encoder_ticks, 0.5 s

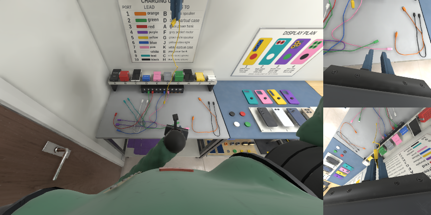R joints 133 42 -112 116 113 -87 -73, 654 -157 1401, 12 -10 -99, 64 77 0, 8. L joints 1 8 -62 136 -21 -94 31, 401 -151 945, 61 -28 -74, -41 -91 1, 21. Torso joints 801. Base. Head -9 54. Camera 131 -16 1550, 57 -9 -82, -16 -99 0
3566,2524,773,3366,3332,1054,1213,8,2061,2134,1342,3595,1813,973,2401,21,801,0,0,2048,1941,2666

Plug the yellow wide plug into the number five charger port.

3566,2524,773,3366,3332,1054,1213,0,2061,2134,1342,3595,1813,973,2401,21,801,0,0,2048,1942,2666
